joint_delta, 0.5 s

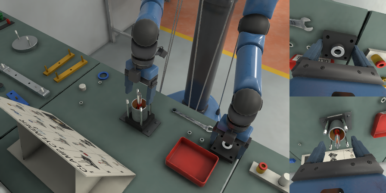R joints -31 24 80 -5 -96 30, 546 39 998, 17 0 -99, 0 100 0, 76. L joints 19 8 80 1 -87 -19, 471 349 869, 4 0 -100, 0 100 0, 85. Torso joints 827. Base. Camera 977 389 1599, -54 -41 -74, -59 80 -1

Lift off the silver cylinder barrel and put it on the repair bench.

R502495417501590506500 L500499501499500500509 B500500500
